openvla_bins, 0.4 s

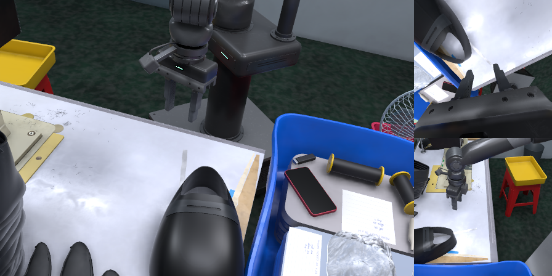R -53 -58 841, -14 77 62, -84 -42 34, 47. Camera 1469, 11 -75 -66

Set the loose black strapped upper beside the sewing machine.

130 191 114 129 92 101 108
